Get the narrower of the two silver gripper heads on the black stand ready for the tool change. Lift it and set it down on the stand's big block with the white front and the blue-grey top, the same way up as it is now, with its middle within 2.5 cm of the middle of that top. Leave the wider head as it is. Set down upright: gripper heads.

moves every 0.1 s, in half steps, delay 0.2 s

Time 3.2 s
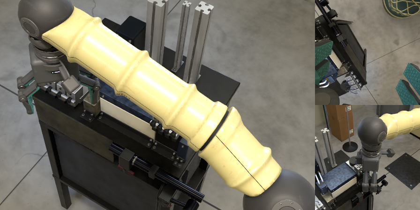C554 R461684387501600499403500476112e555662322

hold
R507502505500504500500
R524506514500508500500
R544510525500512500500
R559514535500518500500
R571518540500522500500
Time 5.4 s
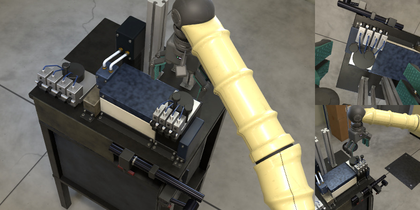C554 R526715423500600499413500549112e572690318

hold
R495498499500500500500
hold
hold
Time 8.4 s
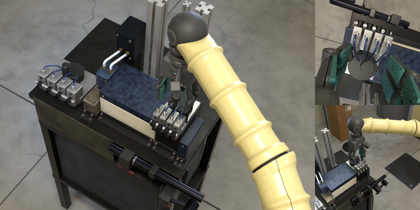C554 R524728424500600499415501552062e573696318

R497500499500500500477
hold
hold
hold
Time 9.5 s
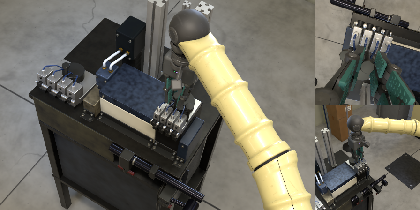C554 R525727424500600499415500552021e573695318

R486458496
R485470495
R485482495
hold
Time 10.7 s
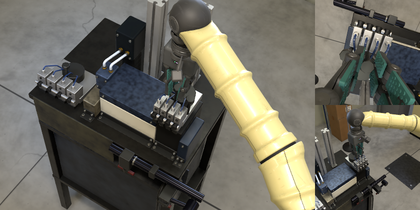C554 R524719424500600500415500552021e571689319

hold
R497492499
R491492505
R484490512
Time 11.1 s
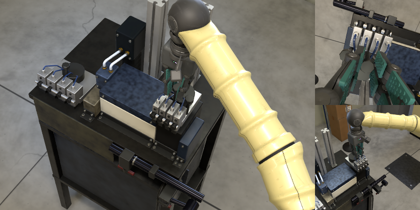C554 R524718424500600500415500552021e571689319

R471490521502500499500
R459490528
R448488534
R440486541
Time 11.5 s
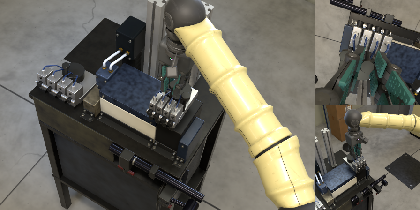C554 R521718427500600500415500552021e568686321

R435488544
R437492543
R443496537
R454500533
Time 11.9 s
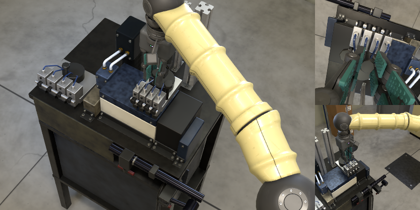C554 R509718436500600499415500552021e559677330

R468506525
R484510516
R498514508
R507514505
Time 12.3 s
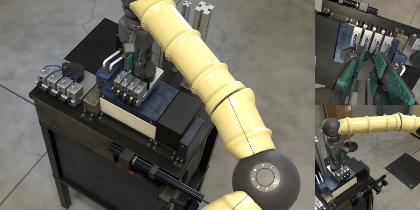C554 R497720444500600500415501552021e552673338

R515512503
R510506501
R497498499497500502500
R491494501495500503500
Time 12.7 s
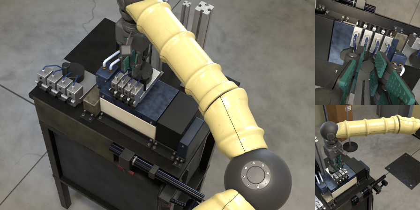C554 R497724446500600500415500552021e552675339

R491496505493500504500
R494498506493500504500
R498500504493500504500
R499502503495500503500
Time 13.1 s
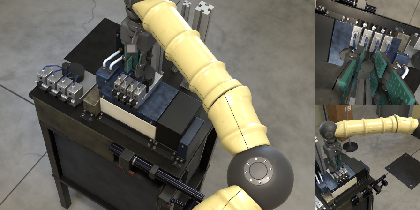C554 R499726447497600495415500552021e550675341

hold
hold
hold
hold
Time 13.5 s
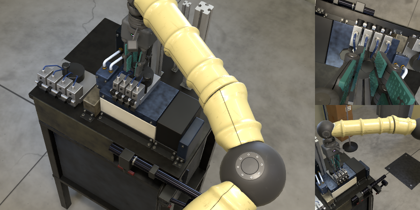C554 R498726448495599491415500552021e549676343

R507494500
hold
R499494498
hold
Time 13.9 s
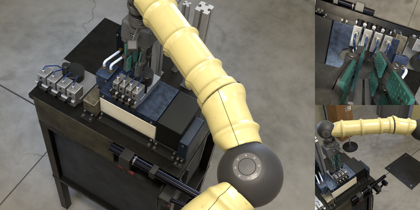C554 R498726448495599491415500552021e549676343

R496502498500500500540
R496502498500500500540
R498500497500500500540
R499500498500500500538
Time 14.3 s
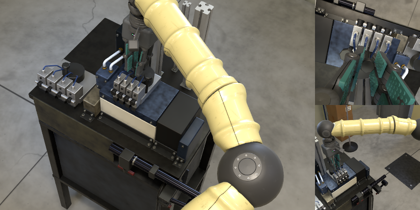C554 R499726448495599491415500552023e549676343

hold
hold
hold
R499490498
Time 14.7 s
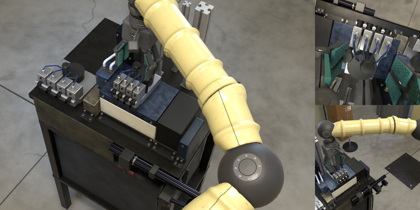C554 R499727448495599491415500552080e549676343

R499478498502500499500
R497458495505500497500
R494440490507500496500
R487426482507500496500
